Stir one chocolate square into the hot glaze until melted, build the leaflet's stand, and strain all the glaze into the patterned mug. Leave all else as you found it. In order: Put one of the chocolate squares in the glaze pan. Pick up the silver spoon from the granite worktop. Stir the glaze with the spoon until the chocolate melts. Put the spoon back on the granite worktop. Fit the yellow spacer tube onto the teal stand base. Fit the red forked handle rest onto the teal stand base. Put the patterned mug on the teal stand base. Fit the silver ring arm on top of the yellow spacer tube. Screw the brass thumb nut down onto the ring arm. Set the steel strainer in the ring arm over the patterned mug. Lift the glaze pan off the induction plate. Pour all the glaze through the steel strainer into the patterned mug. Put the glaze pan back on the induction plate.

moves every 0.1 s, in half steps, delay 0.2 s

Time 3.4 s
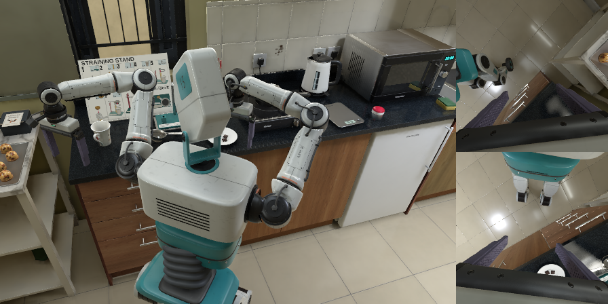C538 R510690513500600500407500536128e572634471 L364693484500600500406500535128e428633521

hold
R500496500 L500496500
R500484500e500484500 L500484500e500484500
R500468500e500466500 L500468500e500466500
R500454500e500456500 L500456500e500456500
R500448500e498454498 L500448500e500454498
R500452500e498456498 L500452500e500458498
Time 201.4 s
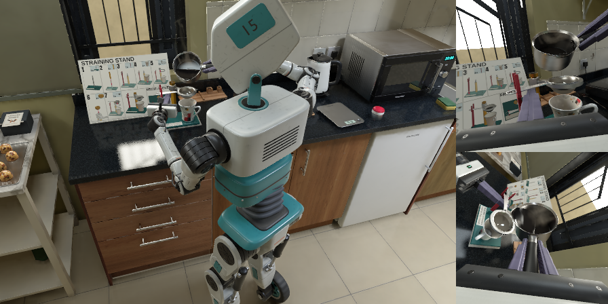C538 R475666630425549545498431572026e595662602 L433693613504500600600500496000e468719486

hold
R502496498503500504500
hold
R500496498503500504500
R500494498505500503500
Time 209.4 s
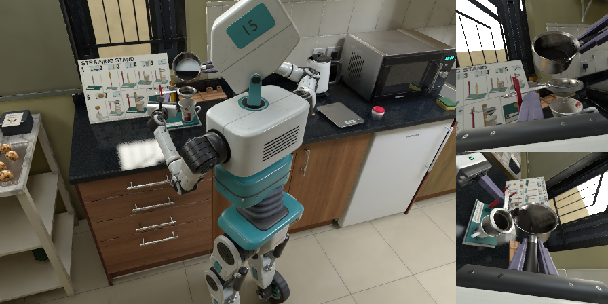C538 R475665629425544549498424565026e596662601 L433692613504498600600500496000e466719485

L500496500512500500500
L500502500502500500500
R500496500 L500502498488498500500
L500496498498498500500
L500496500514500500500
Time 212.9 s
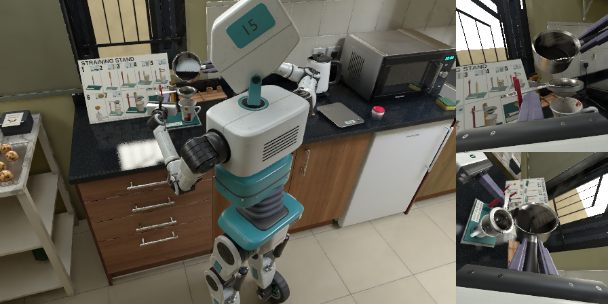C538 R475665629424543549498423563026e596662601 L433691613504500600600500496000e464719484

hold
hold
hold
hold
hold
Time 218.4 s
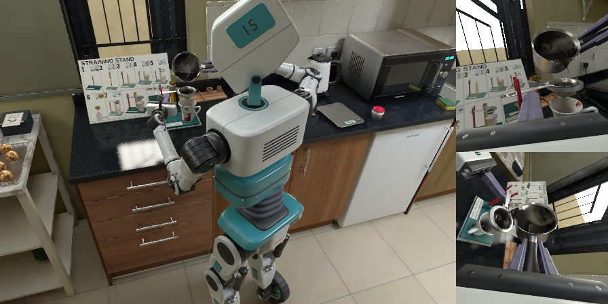C538 R474665629422540548494419558026e598662601 L433691613504500600600500496000e464719484

hold
hold
hold
hold
R500496500503500504500
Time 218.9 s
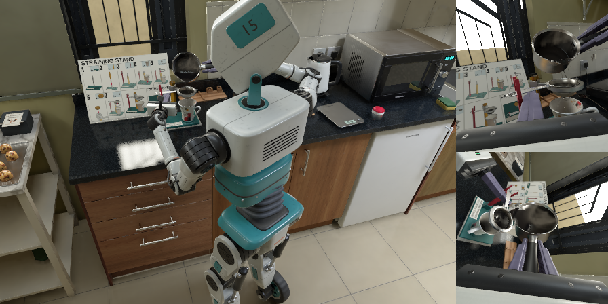C538 R474665629422540548494419558026e598662601 L433691613504500600600500496000e464719484

hold
R500496498501498504500
hold
hold
hold
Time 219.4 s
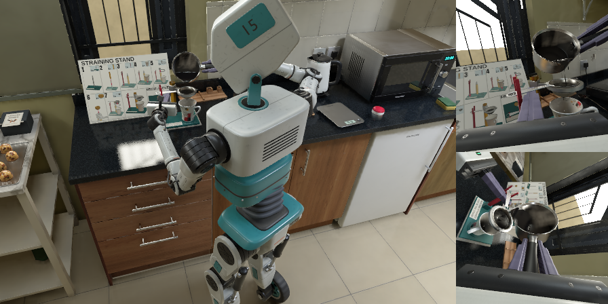C538 R474665629421540547494419558026e598663600 L433691613504500600600500496000e464719484

hold
hold
R500496500503500504500
hold
R500496498
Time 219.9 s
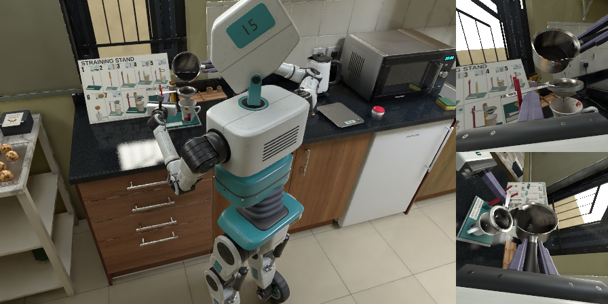C538 R474665630421539548494419558026e598663600 L433691613504500600600500496000e464719484

hold
hold
hold
hold
R500496500
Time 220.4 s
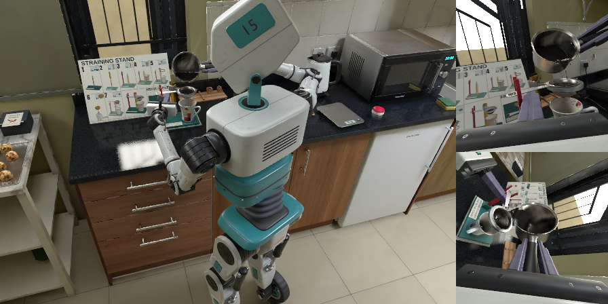C538 R474665629421539548494418557026e598663600 L433691613504500600600500496000e464719484

hold
R500496500503498504500
hold
hold
hold
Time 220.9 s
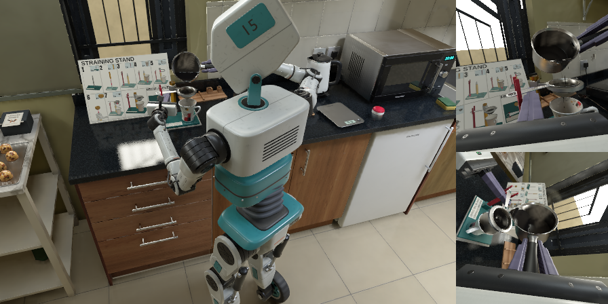C538 R474665630421538547494418556026e598663600 L433691613504500600600500496000e464719484

hold
hold
hold
hold
hold
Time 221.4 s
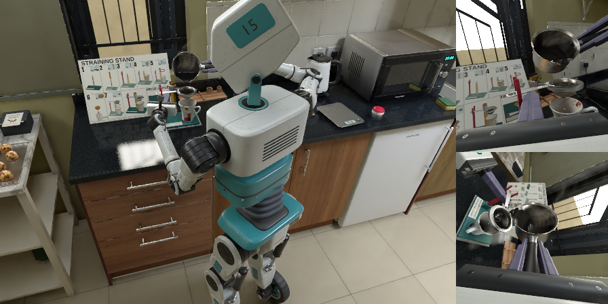C538 R474665630421538547494418556026e599663600 L433691613504500600600500496000e464719484

hold
hold
hold
hold
R498494498503498504500
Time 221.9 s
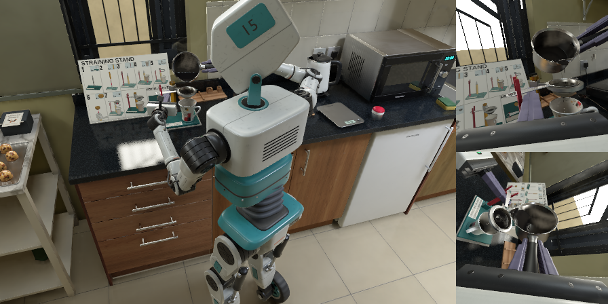C538 R474665630421538547494418556026e599663600 L433691613504500600600500496000e464719484

hold
hold
hold
hold
hold
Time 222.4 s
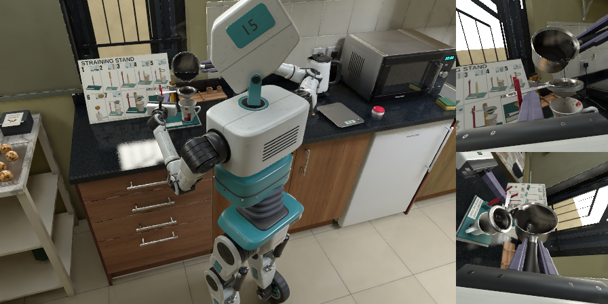C538 R473665630420538547493417556026e599663600 L433691613504500600600500496000e464719484

hold
hold
hold
hold
R500496500
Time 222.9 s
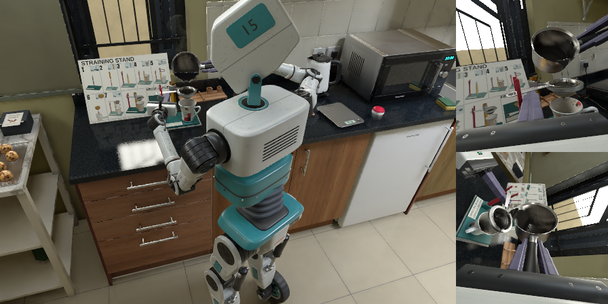C538 R473665630420538547493417556026e599663600 L433691613504500600600500496000e464719484

hold
hold
hold
hold
hold
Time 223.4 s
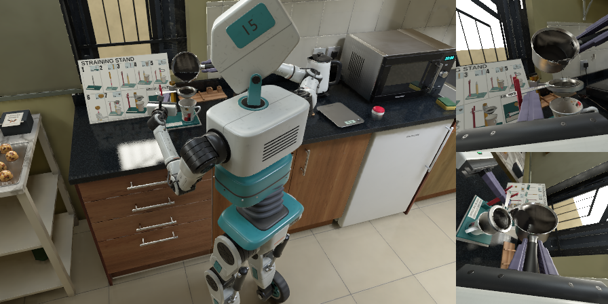C538 R473665630420538547493417556026e599663600 L433691613504500600600500496000e464719484

hold
L502496500506500501500
L502496500510500501500
L500500500502500500500
L500500498492500499500
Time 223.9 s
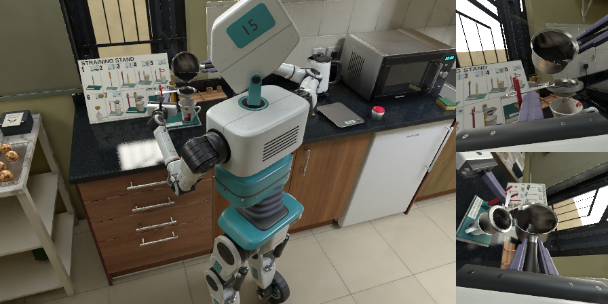C538 R473665630420538547493417556026e599663600 L433691613504497600600500496000e464719484

L500500498486500500500
L500500498486500500500
L500500498498500500500
L500498500510500501500
R500496498502500502500 L500498500514500500500
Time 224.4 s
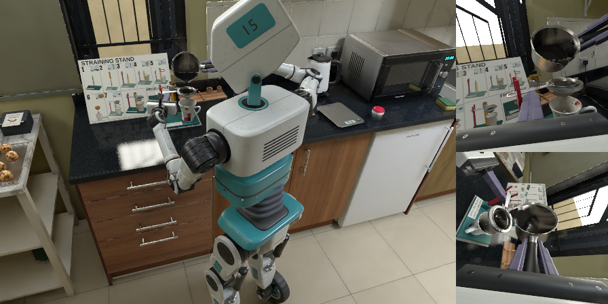C538 R473665630420538547493417556026e599663600 L433691613504504600600500496000e463718485

L500496500512500498500
L502500498496500501500
L502502498484500500500
L500498500498500500500
R502496500 L500496500514500500500
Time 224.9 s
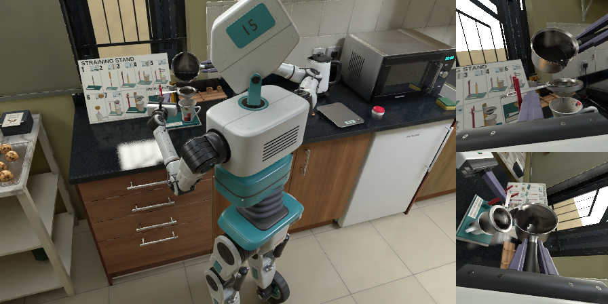C538 R473665630421538547493417555026e598663600 L433691613504501600600500496000e463719484

L500500498502500500500
L500502498486500500500
L500498500498500500500
R500496500501500504500 L500498500514500500500
L500500498502500500500
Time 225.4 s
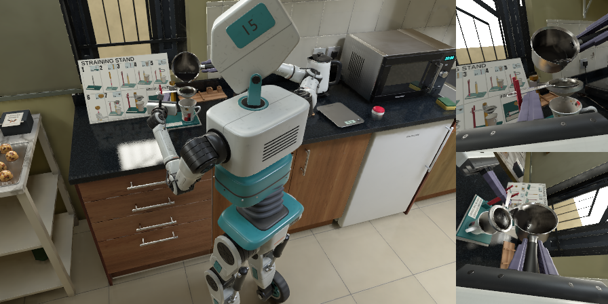C538 R473665630420538547493417555026e598663600 L433691613504503600600500496000e463718484

L500500498488500500500
L502496500498500500500
L502498500512500500500
L500502498502500500500
L500502498488500500500
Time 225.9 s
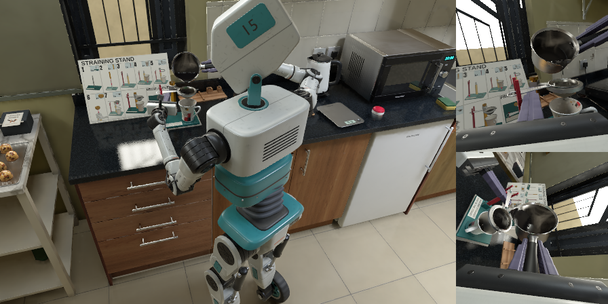C538 R473665630420538547493417555026e599663600 L433691613505500600600500495000e462718484

L500496500498500500500
L500496502514500500500
R500496498 L500500500508500501500
L500500498496498501500e493500497
L500498498494498501500
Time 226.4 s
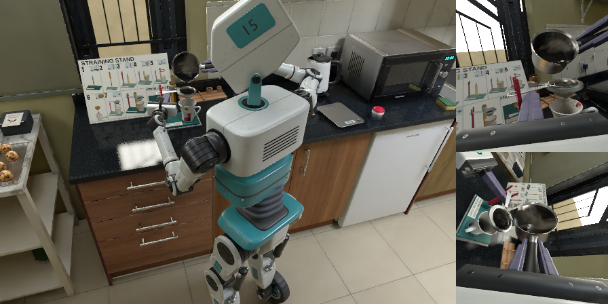C538 R473665630420538547493417555026e599663600 L433691613505497600600500495000e462719483

hold
L500500498
hold
hold
hold
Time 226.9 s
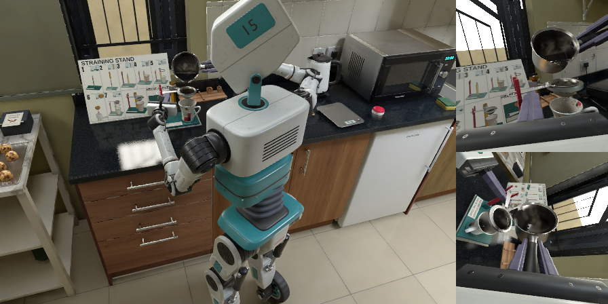C538 R473665630420538547493417555026e598663600 L433691613504500600600500496000e461719483

hold
hold
hold
hold
hold
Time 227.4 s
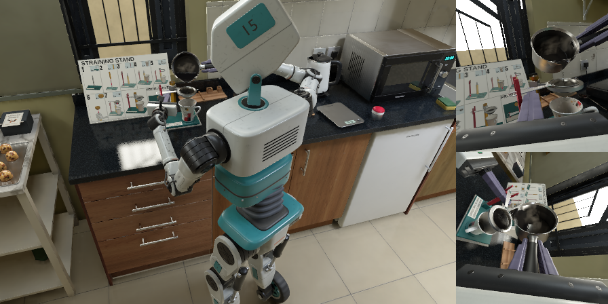C538 R473665630420538547493417555026e598663600 L433691613504500600600500496000e461719483

hold
R500496500501498504500
hold
R502496500
hold
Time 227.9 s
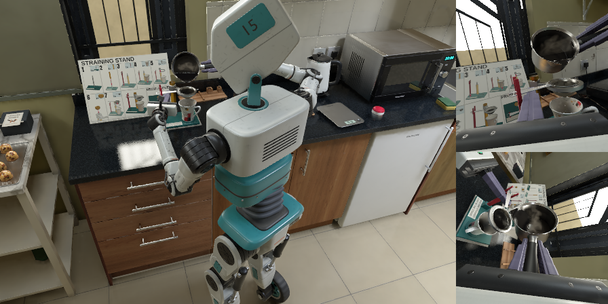C538 R473665630420537546493417555026e599663600 L433691613504500600600500496000e461719483

hold
hold
hold
hold
hold
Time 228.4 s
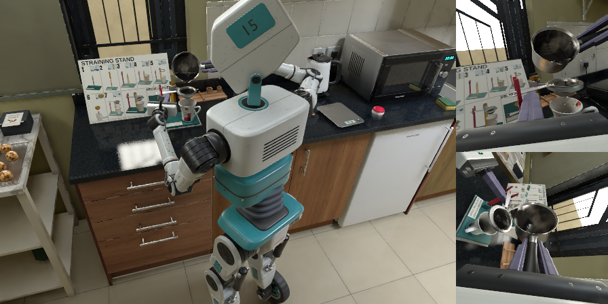C538 R473665630420537547493417555026e599663600 L433691613504500600600500496000e461719483

hold
L502498500506502499500
L502496500508502499500
L500500500496500501500
L500502498484500500500
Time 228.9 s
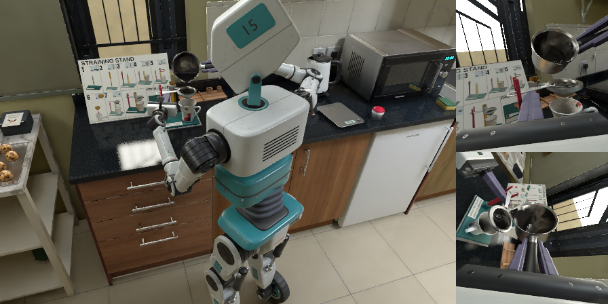C538 R473665630420537547493417555026e599663600 L433691613505497600600500495000e461719483

L502498498498500500500
L500496500514500500500
L500502500502500500500
L500500498486500500500
L500496498498500500500
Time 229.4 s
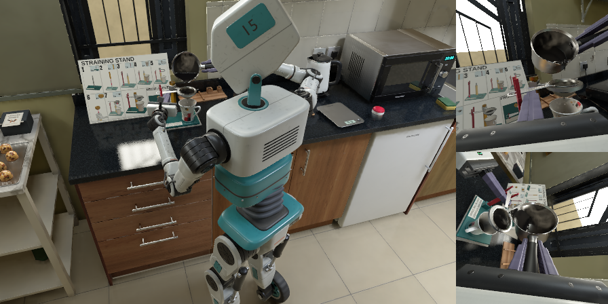C538 R473665630420537547493417555026e599663600 L433692613505499600600500495000e460719482

L500496500514500500500
L500502500502498500500
L500500498488498500500
L502496500498500500500
L500498500512500500500
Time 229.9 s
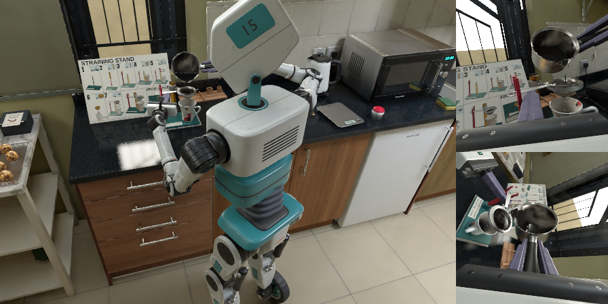C538 R473665630420537547493417555026e599663600 L433691613504502600600500496000e460718483

L500502498502500500500
L500502498488500500500
L500496500498500500500
L500496500512500500500
L500502498502500500500
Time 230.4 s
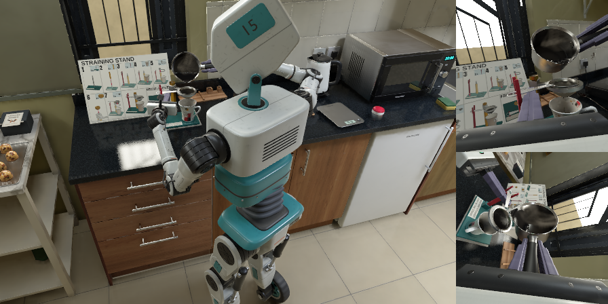C538 R473665630420537547493417555026e599663600 L433691613504501600600500496000e460718483

L500502498488500500500
L502496500498500500500
L500496500512500500500
L500502500502500500500
L500502498488500500500
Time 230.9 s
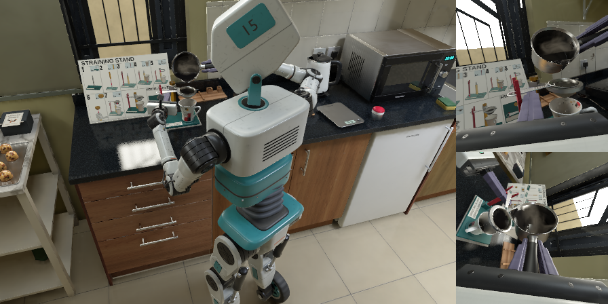C538 R473665630420537547493417555026e599663600 L433691613504500600600500496000e459718482

R502496500503500504500 L502496498498500500500
L500496500514500500500
R500496498 L500502500502500500500
L500502498488500500500
L500496498498500500500
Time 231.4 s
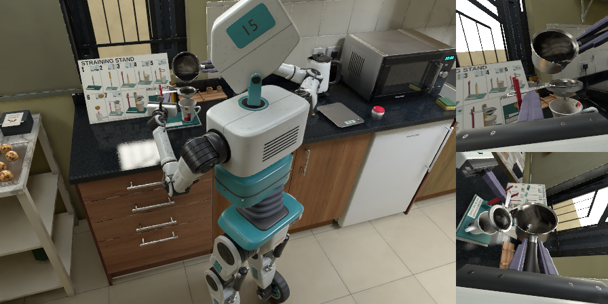C538 R473665630420537547493416554026e599663600 L433692613504499600600500496000e459719482

L500496500512500500500e492504489
L500502500502500500500
L500502498488500500500
L502494500498500500500
L500496500512500500500
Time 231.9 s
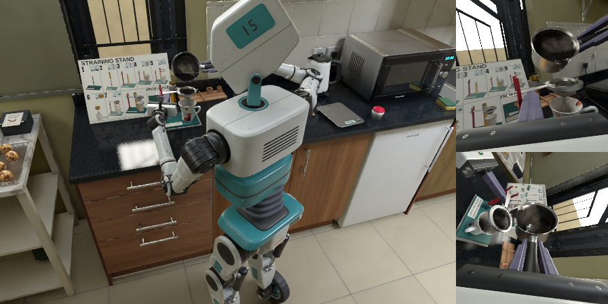C538 R473665630420537547493416554026e599663600 L433691613505502600600500495000e457718482

L500502498502500500500
L500502498488500500500
L502496500498500500500
L500498500514500500500
L500502498504500499500
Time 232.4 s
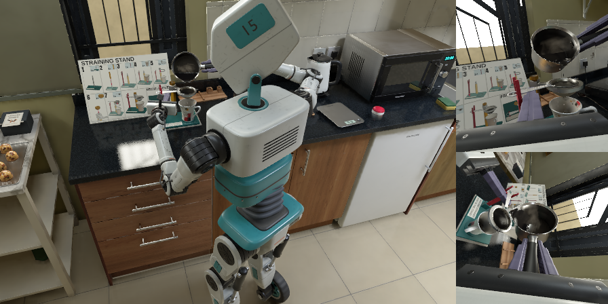C538 R473665630420537547493416554026e599663600 L433691613505502600600500495000e457718482

L500502498488500500500
L500494500498500500500
L500496500512500500500
L500502498502500500500
L500502498488498500500
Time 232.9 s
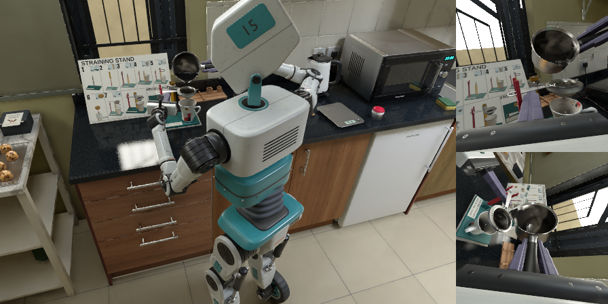C538 R474665630420537547493416554026e599663600 L433691613505499600600500495000e457718481

L500496500498498500500
L500498500512500500500
L500502500508500501500
L500500498496500501500
Le492496501
